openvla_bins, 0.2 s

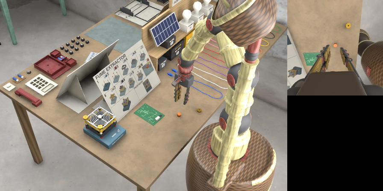R 208 20 1970, -1 72 70, 77 45 -45, 36. Base. Camera 2323, 0 -71 -70

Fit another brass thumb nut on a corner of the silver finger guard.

164 126 139 129 114 115 70 128 128 128
